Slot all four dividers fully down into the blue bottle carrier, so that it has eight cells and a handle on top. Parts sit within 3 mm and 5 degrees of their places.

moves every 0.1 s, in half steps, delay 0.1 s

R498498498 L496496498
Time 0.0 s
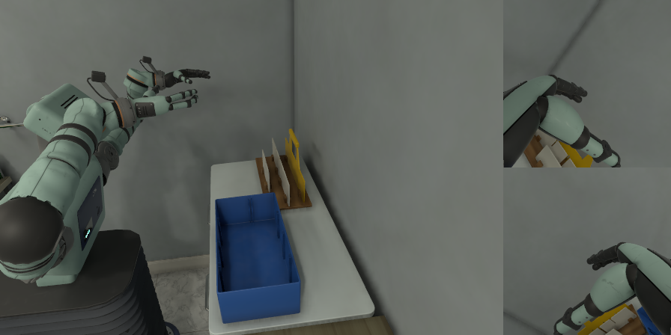C531 R451558441535496593593511465081t513490603i518589604m503590605e416572337 L451573523588508454454497411080t513510603i518411604m503411605e370616569

R494490498 L494490498
R490474497500500498500e514496503 L492474497500500498500e482470499
R490458497e520486505 L492458497e470448498
R490446497e514476505 L490446497e468432498
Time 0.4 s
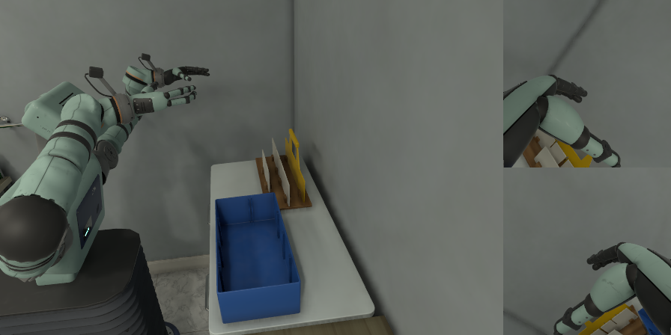C531 R450554441535495593593510465081t513490603i518589604m503590605e417571338 L451569523588508454454497411080t513510603i518411604m503411605e368614569

R494446498e512476507 L492446497e470430496
R500456496e508476505 L498454498e476438496
R502460498e504474502 L502458498e478442496
R504462498e504474502 L502462498e478444496
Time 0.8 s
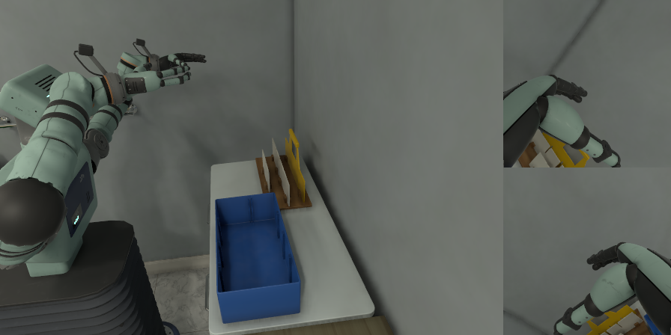C531 R449544441535495593593510465081t513490603i518589604m503590605e419565339 L450558523588507454454498411080t513510603i518411604m503411605e362599568

R504464498e504476502 L502462498e478442496
R502468498e506478502 L500468498e480448497
R502482498e508488503 L500484498e486464499
R502496498500500502500e508500503 L502496498500500502500e496484502
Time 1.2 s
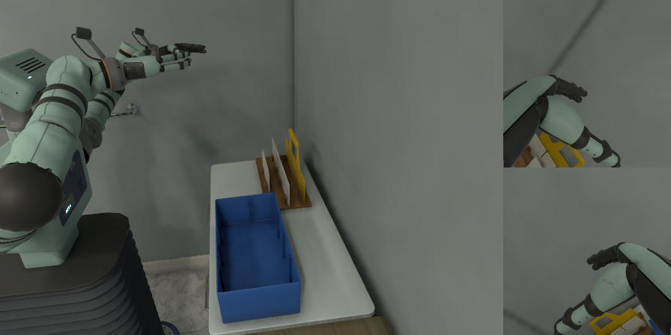C531 R450537441535495593593510465081t513490603i518589604m503590605e419560340 L450551523588507454454497411080t513510603i518411604m503411605e357587567

Le500496500
hold
hold
hold
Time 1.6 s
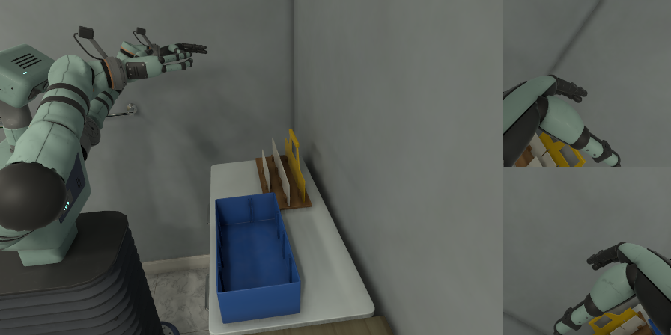C531 R451537441535496593593511465081t513490603i518589604m503590605e421560340 L451552523588508454454497411080t513510603i518411604m503411605e357585567

R499496492502502500500
R518510473502506506500
R555534440503516516500e498536466
R587564402506528527500e496558448
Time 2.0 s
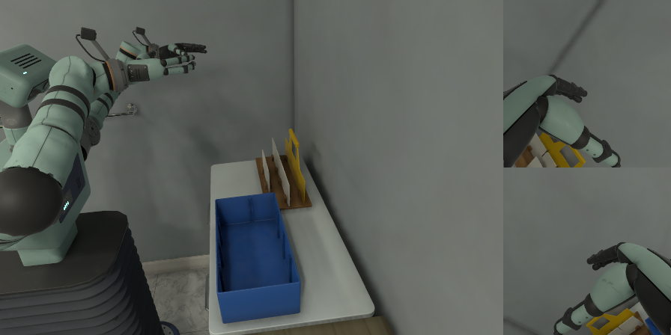C531 R455540437539497592591515462081t513490603i518589604m503590605e420561338 L451552524588508454454497411080t513510603i518411604m503411605e357585567

R604594367506536532500e481568432
R600618341503542538500e465572425
R583634328499546540500e449566424
R556634334495546538500e443554434
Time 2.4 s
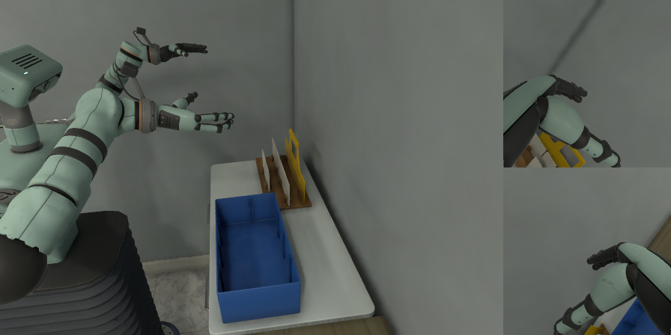C531 R478563407562507578571538440081t513490603i518589604m503590605e416575324 L451552523588508454454497411080t513510603i518411604m503411605e357585567

R531618354494540534500e445536452
R512590387494532528500e454520467
R503556428495522518500e473510482
R500524468497512510500
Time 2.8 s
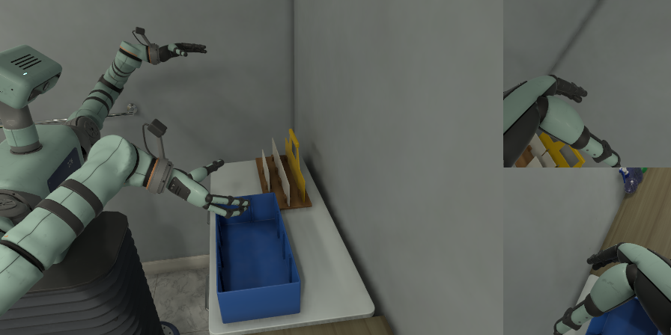C531 R485587378577525559543548424081t513490603i518589604m503590605e403583312 L451552523588508454454497411080t513510603i518411604m503411605e357585567

R499506492
hold
hold
L496496500
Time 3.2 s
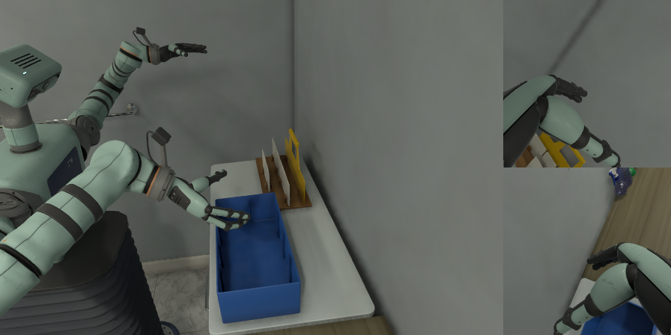C531 R485589375578528556539549422081t513490603i518589604m503590605e402584311 L451552523588508454454497411080t513510603i518411604m503411605e357585567

hold
R496494498
R494492498
hold
hold
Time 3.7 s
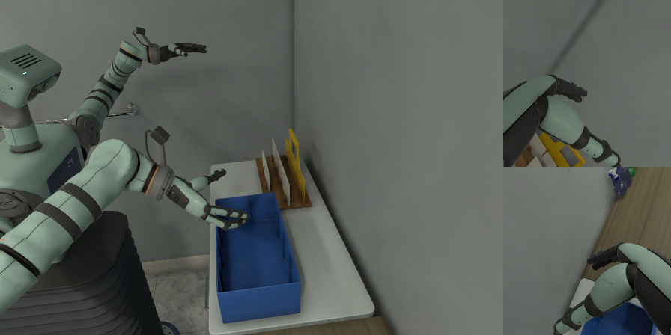C531 R485588375578528556539549422081t513490603i518589604m503590605e402584311 L451552523588508454454497411080t513510603i518411604m503411605e357585567

hold
L498496500502500500500
L498494498506502498500
L496490494512502495500
L499484488521504493500
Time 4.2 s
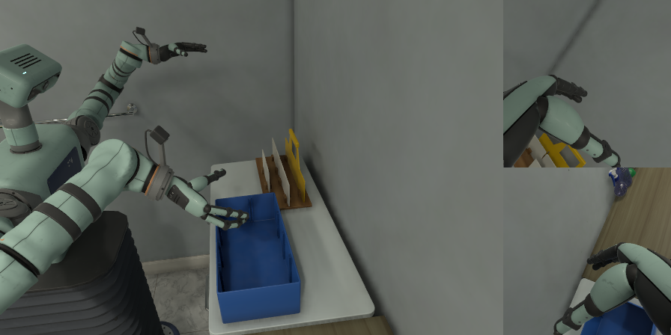C531 R485588375578528556539549422081t513490603i518589604m503590605e402584311 L451551523588509454453500412080t513510603i518411604m503411605e357585567

L499480484529506492500
L499476480537508487500
L498472476547508483500e504496498
L498468472557506482500e506492498
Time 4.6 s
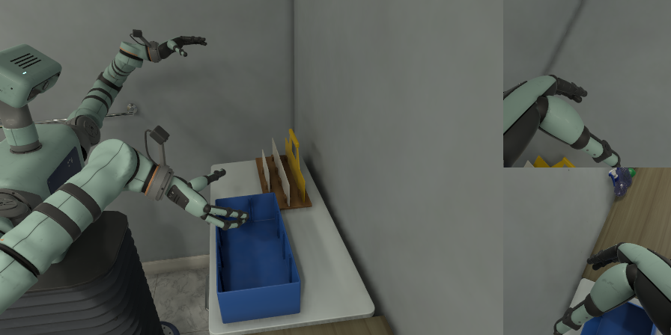C531 R485588375578528556539549422081t513490603i518589604m503590605e402584311 L452548519587514452450525417080t513510603i518411604m503411605e356583567

L496466468566506479500e504488496
L495466464576506475500e502488496
L491466461584502472500e502488496
L489466461593500467500e500488496
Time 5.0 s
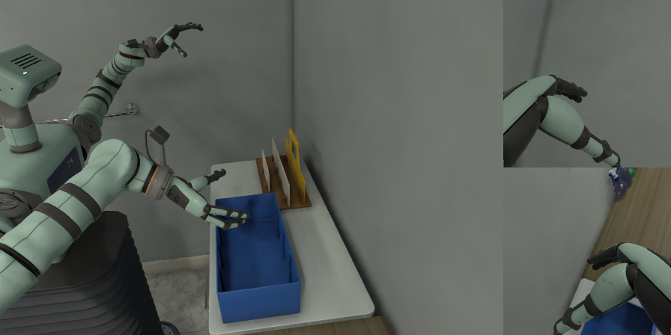C531 R485588375578528556539549422081t513490603i518589604m503590605e402584311 L452541512588524460456571446080t513510603i518411604m503411605e357580566

L487468459601496463500e500488496
L483472459607492460500e496488496
L481476459614488454500
L479482458618486448500
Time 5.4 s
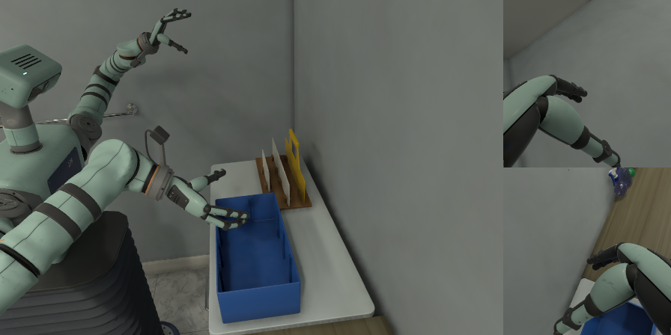C531 R485589375578528556539549422081t513490603i518589604m503590605e402584311 L449535504597521485481597515080t513510603i518411604m503410605e356576565

L479486460622482443500
L477492464627478439500
L476500466629476435500
L476508470631478429500
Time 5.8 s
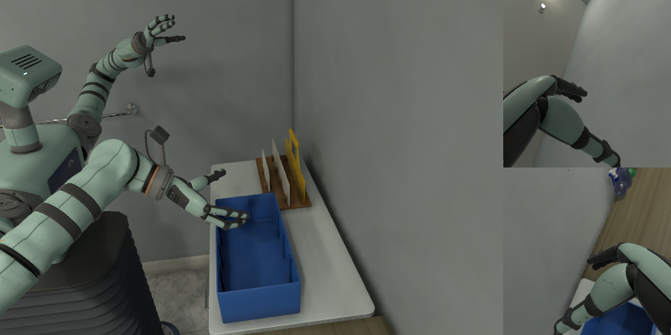C531 R485588375578528556539549422081t513490603i518589604m503590605e402584311 L445532496598481503506545589080t513510603i518411604m503410605e354574563

Re502500498 L478518476632478427500
L479528482632480427500
L479532488632484427500
L482548499629488429500
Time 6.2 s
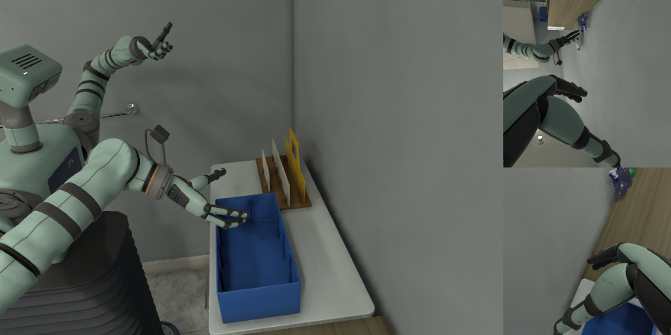C531 R485588375578528556539549422081t513490603i518589604m503590605e402583311 L440536490576440474488448584080t513510603i518411604m503410605e349571562

L483554509629492431500e476504500
L486562521627496437500e480508501
L492566531624500445500e480508501
L493570542620504453500e482510501
